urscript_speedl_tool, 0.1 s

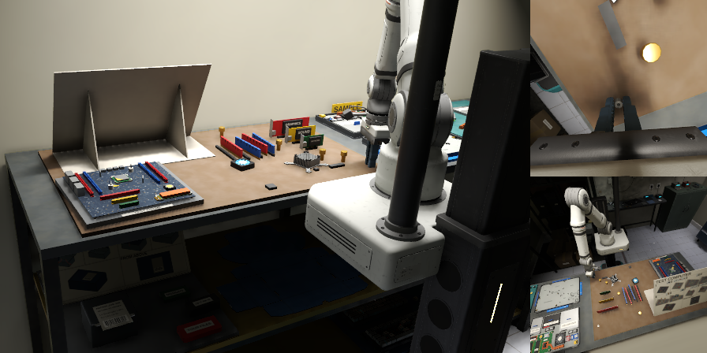R 343 556 1459, 0 100 1, -19 -1 98, 13. Base. Camera 1430, 2 39 92, 100 -6 0

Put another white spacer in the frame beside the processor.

speedl(in_tool([0.000, 0.000, 0.000, 0.00, 0.00, 0.00]), a=5)
rq_move(235)
set_base([0.000, 0.000, 0.00])
